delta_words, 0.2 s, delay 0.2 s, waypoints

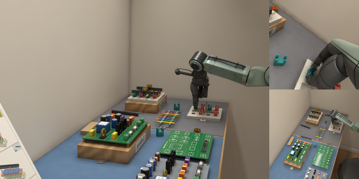R 312 430 1710, 1 100 2, 32 -2 95, 8, tips 20 37 148, 22 75 150, 8 54 76, -14 52 67. Base. Camera 1320, 0 21 98, 100 -2 0

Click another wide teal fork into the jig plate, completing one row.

R down 10 tipaway 0 close 8t506536485i506466485m500499501r500500500 B500500500
